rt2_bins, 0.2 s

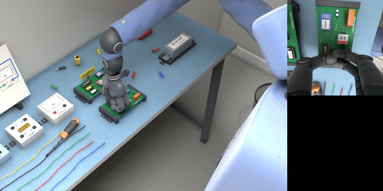R 730 -66 36, 1 -1 -100, -100 2 -1, 0, tips 0 -7 156, 15 3 158, -15 3 158. Base. Camera -119 744 1373, 44 -51 -74, -75 -66 1

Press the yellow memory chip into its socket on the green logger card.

0 128 128 131 128 128 128 246 128 114 131 128 142 130 128 142 130 128 128 128
